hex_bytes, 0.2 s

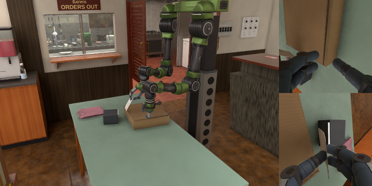R -71 627 1603, -67 73 -14, -72 -68 -14, 0, tips 0 -5 145, 12 8 146, -12 8 146. L 30 654 1390, -18 76 62, 22 65 -73, 24, tips 0 21 145, 12 -20 147, -12 -20 147. Base. Camera 805, -1 34 94, 100 2 0

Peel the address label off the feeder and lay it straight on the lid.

81470C7547F08277C6FFF800800800800800800800800800800800800800800800CDF800800800800800800800800800800800800
